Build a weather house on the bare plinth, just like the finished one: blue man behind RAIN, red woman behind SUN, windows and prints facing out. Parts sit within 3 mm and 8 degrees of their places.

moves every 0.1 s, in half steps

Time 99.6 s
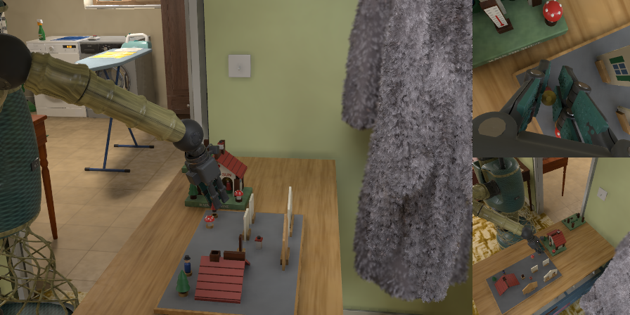C519 R483651594530592527565501424015e378539520

R500472502e490488501
Re498498498
hold
hold
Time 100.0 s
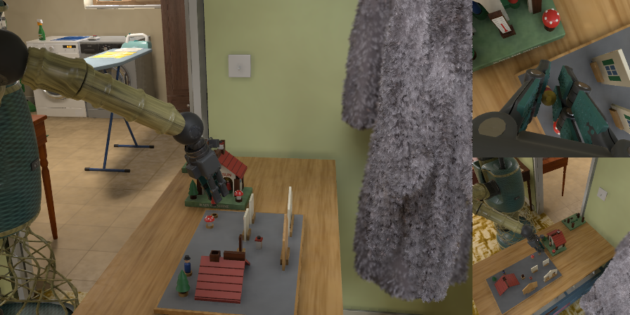C519 R483648594530592527565501424015e377538520

hold
hold
hold
R500476500
R498448502
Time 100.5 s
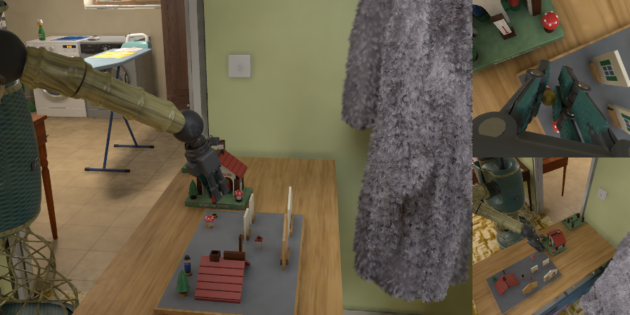C519 R483644594530592527565501424015e376537519

R497420506498498500500
R497404512
R500394520500498500500
R497394529500496500500e475468513
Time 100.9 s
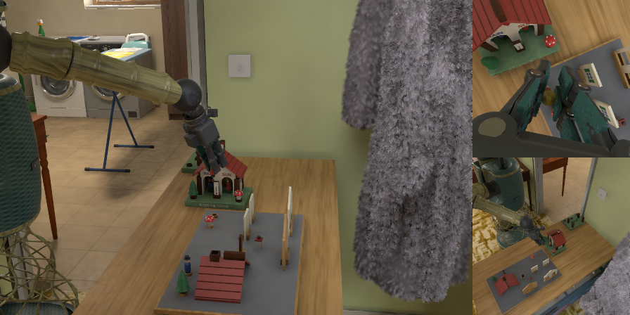C519 R483624597530592527567500425015e371532518

R495400545
R493410563500496500500
R491436584
R489460598500496500500
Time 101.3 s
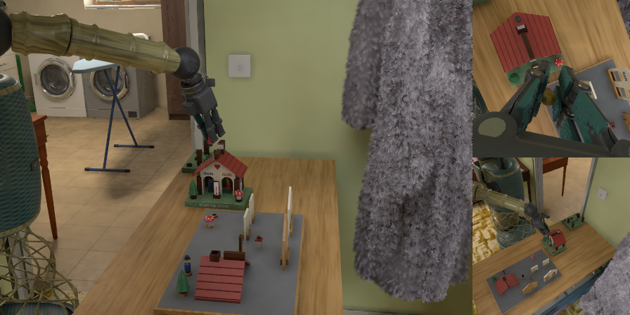C519 R481607612529592527568500427015e369525526

R488482608e522470566
R489494612502496500500e524472572
R489498614502496500500
R488500610500496500500
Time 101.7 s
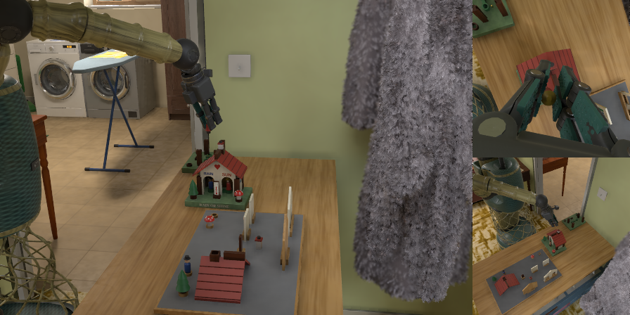C519 R478605636528592528570500429015e374519541

R487500610500496500500
R487500612502496500500e525486576
R487500612502496500500
R489498612500496500500
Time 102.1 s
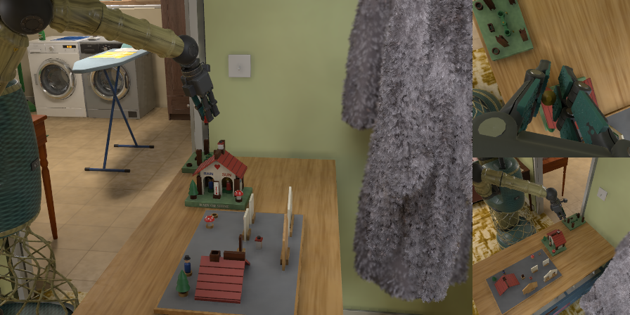C519 R476605660527592529572500431015e380516558

R489498612500496500500
R487500612502496498500e518496583
R487504612502496498500e516498583
R488512608502496500500e520502582
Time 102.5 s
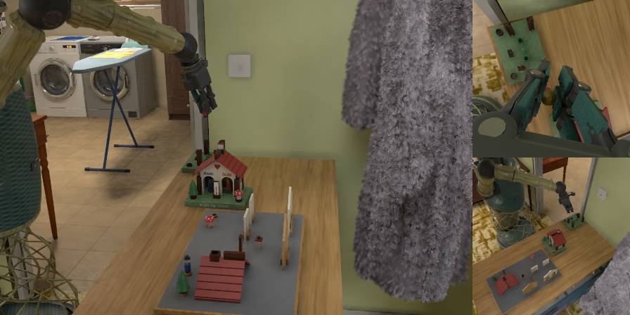C519 R473606684526592529574500433015e384515576

R489536598502496500500
R492560586500496500500
R493584565
R495598547502498500500e528530553
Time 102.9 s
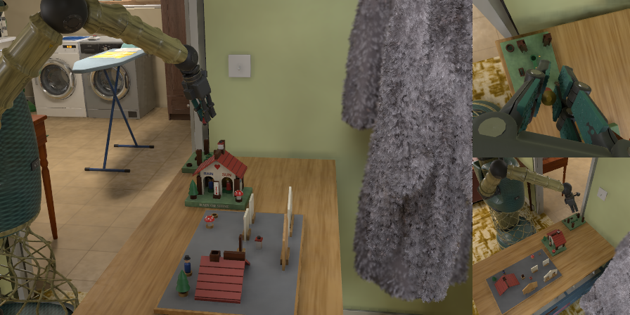C519 R471621701525592530576500435015e391519593

R497606529502496500500e529532543
R498604518
R497596510500498498500
R498582504
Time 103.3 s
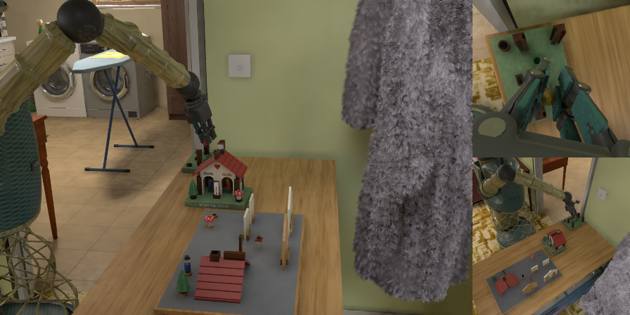C519 R471642705525592531577500437015e397526602

R498562500
R500542500
R500522498
hold
